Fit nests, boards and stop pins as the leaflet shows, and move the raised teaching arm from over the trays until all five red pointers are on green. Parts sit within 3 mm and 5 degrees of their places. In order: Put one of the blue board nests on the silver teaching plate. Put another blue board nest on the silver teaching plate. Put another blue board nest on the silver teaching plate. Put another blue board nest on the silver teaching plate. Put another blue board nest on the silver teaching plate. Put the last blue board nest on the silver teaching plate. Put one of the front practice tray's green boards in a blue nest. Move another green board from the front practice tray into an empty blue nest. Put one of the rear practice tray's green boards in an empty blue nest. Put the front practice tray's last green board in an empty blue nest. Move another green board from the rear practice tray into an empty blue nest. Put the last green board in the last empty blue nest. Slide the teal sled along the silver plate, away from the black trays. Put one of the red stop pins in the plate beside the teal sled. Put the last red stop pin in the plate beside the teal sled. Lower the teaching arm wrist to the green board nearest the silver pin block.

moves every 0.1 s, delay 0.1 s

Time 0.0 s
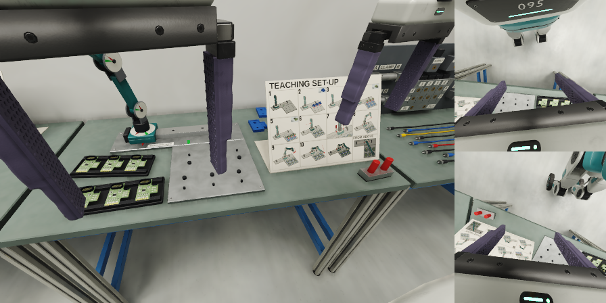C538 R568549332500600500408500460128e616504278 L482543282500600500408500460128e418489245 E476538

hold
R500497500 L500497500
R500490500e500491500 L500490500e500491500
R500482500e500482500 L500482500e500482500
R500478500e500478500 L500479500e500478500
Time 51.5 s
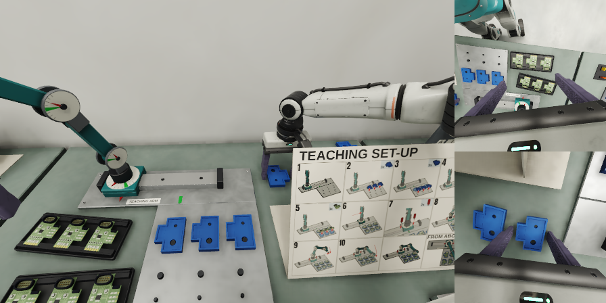C541 R544632359501600500400501495088e593538309 L417559277500600500404500470128e373515220 E482541

R500500500500500501460
R500500500500500501460
R500500500500500500460
hold
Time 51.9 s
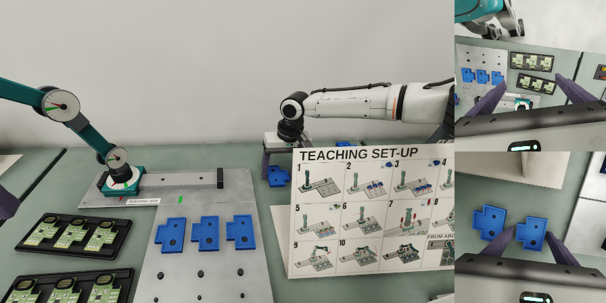C541 R544632360500600500400500495088e594538309 L417559277500600500404500470128e373515220 E482541

hold
hold
hold
R500500500500500500460
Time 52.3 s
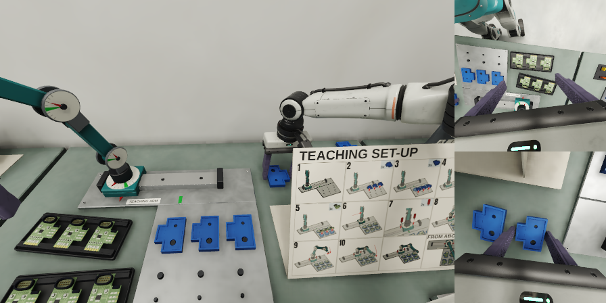C541 R544632359500600500400500495071e593538309 L417559277500600500404500470128e373515220 E482541

R500499500500500500490
R500499500500500500490
R500500500500500500490
R500500500
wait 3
R500497500
R500493500
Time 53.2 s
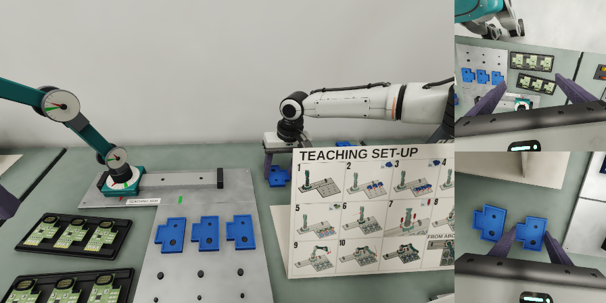C541 R544632359500600500400500495071e593538309 L417559277500600500404500470128e373515220 E482541

R498487500e500491499
R494482499
R483479497
R472478495
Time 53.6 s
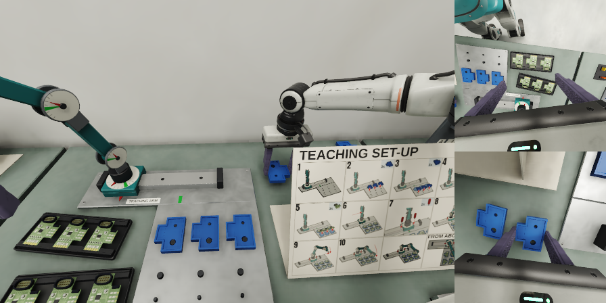C541 R542626359500600500400500495071e593535309 L417558277500600500404500470128e373515220 E482541

R462479492
R456480487e475488508
R456482480e477487506
R459485473e481488504
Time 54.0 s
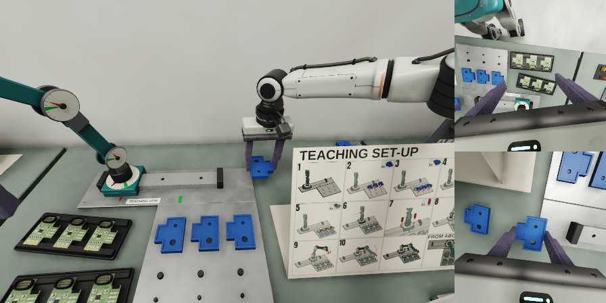C541 R525616355501600500400501495071e585531312 L417558277500600500404500470128e373515220 E482541

R463488466e485488502 L500500500
R467491460
R469494457
R469497457
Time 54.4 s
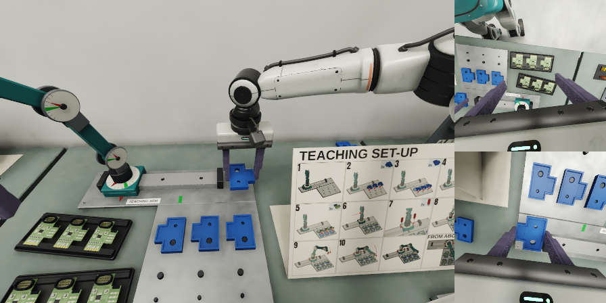C541 R509612339501600501400501495071e578525313 L417559277500600500404500470128e373515220 E482541

R470501457499501501500
R470504456
R470506456e471495502
R470508457500500500500
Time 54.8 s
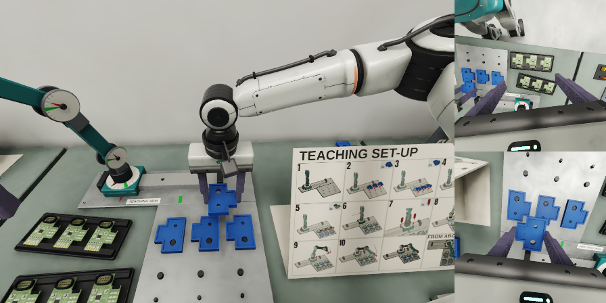C541 R496613320500600500400500496071e569524314 L417559277500600500404500470128e373515220 E482541

R470508457
R470509457
R470510457
R470511457e458503494
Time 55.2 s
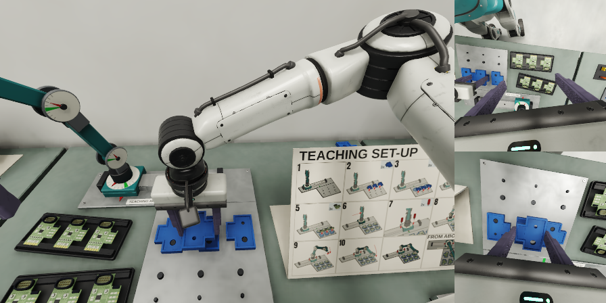C541 R483617301501600501400501496071e554523315 L417559277500600500404500470128e373515220 E482541

R470511458e459503492
R471512461e459507490
R476513468e467509491
R482513477e475509492
